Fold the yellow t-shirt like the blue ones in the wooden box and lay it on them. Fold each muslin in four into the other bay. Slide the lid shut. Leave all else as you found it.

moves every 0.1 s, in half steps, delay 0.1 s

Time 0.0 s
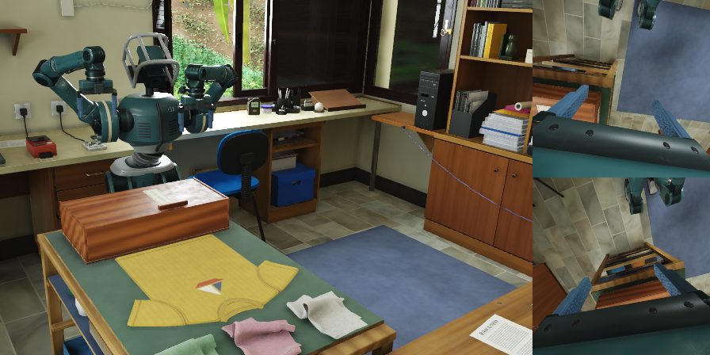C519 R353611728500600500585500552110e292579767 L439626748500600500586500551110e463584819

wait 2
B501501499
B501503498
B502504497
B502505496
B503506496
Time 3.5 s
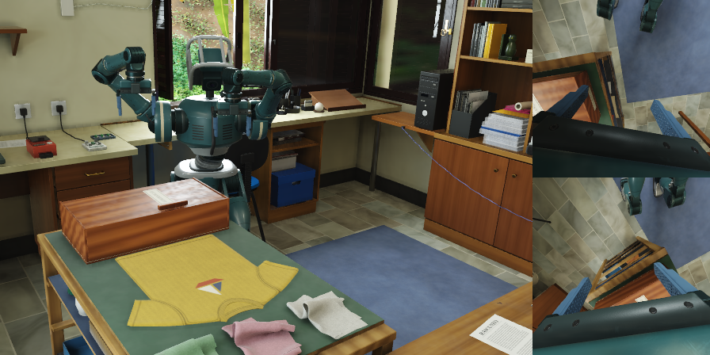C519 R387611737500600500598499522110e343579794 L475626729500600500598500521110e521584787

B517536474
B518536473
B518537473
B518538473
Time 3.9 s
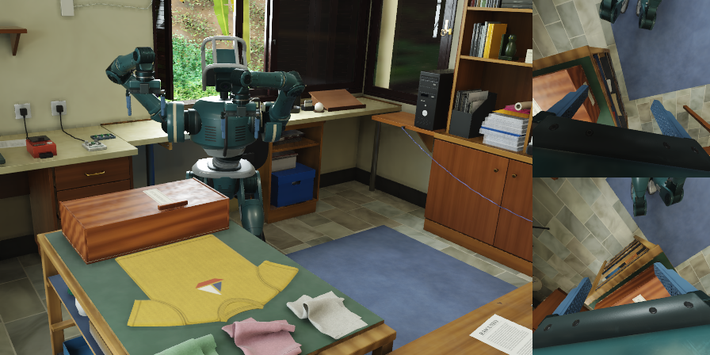C519 R396611737500600500599500514110e356579797 L483626722500600500599500513110e533584777

B519538473
B519538472
B519539472
B519540472
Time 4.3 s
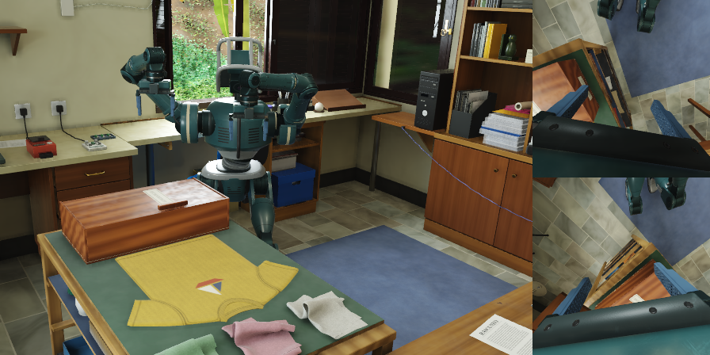C519 R406611737500600500600500505110e374579801 L492626714500600500600500504110e548584762

B520540471
B520540471
B520540471
B520541471
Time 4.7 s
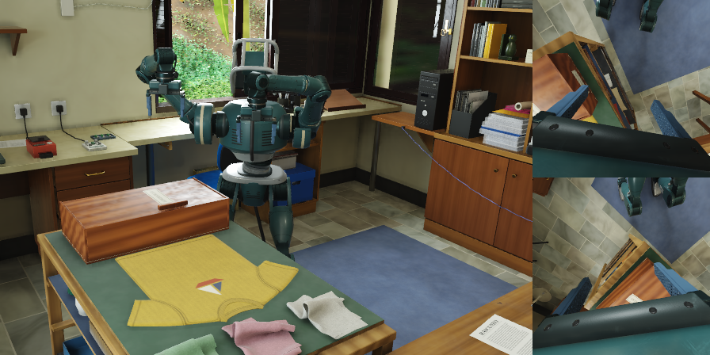C519 R416611735501600500600500496110e389579802 L499626705500600500600500495110e559584748

B520541470
B520541470
B520541470
B520541470
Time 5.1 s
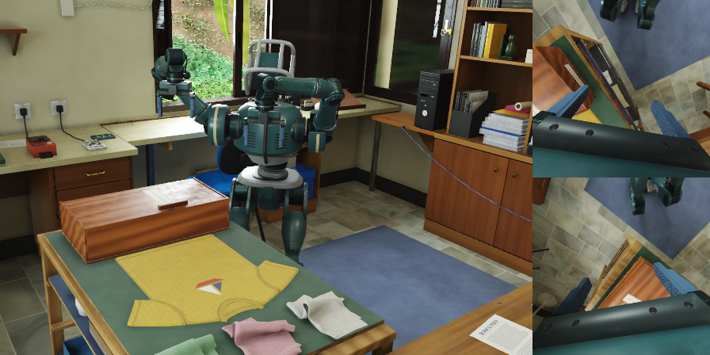C519 R424611734500600500599500488110e401579802 L505626697500600500599500487110e567584737

B520541470
B520541471
B520542471
B520541470
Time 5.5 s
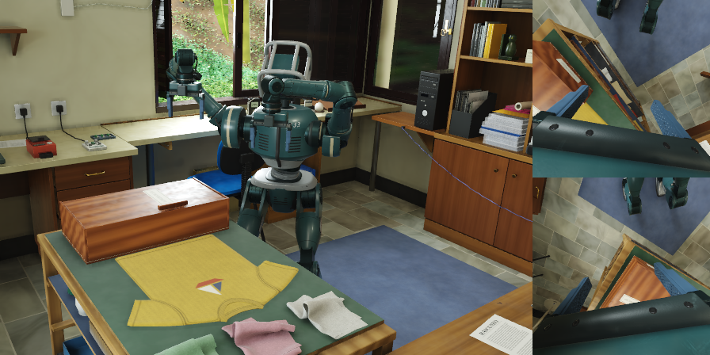C519 R434611731500600500598500479110e417579801 L511626687500600500598500479110e576584722

B520541470
B520541470
B520541471
B520540471
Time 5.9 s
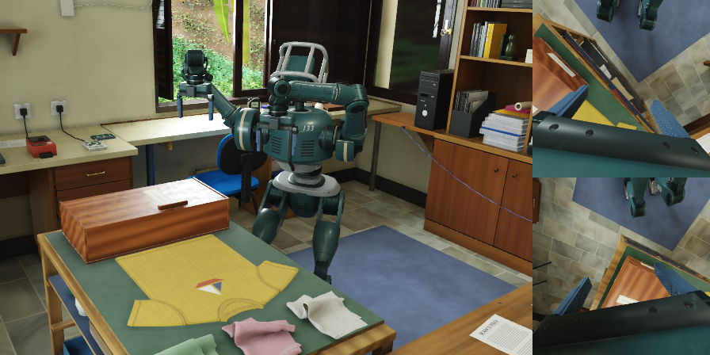C519 R444611727500600500595500470110e436579798 L516626675500600500595500469110e586584701

B520540471
B520540471
B519540471
B519539472
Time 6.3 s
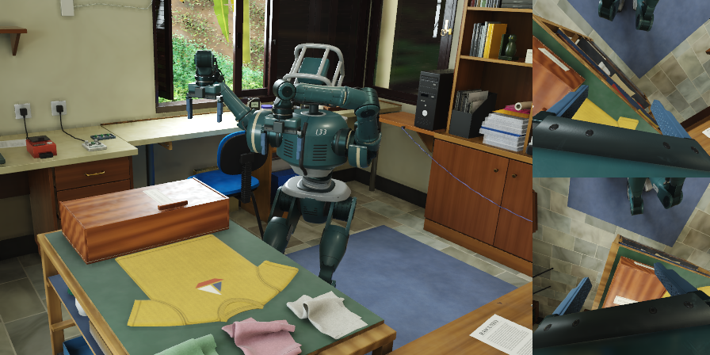C519 R453611722500600500592500461110e451579794 L520626664500600500592500461110e592584684

B519539472
B519538472
B518538473
B518537473
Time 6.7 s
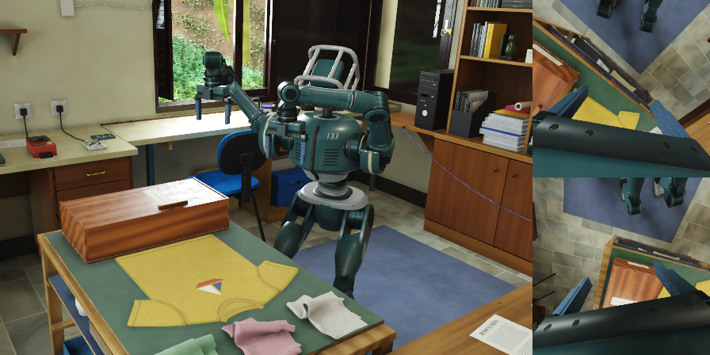C519 R461611717500600500589500454110e465579789 L523626654500600500588500453110e596584668

B518537473
B518536474
B517536475
B517535475
